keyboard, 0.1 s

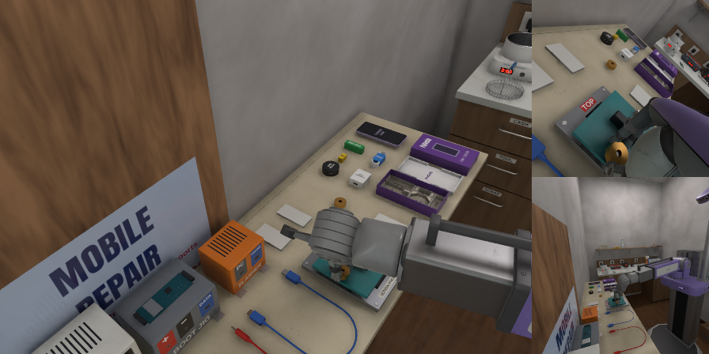R 117 669 496, -5 100 -5, 54 7 84, 20, tips 14 29 122, 24 62 123, 6 66 122, -8 29 64, -17 31 56. Base. Camera 1618, -3 65 76, 100 5 0

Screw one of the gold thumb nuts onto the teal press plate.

> r1 s1 x15 thumb -1 -4 2 index 1 2 2 middle 0 3 2
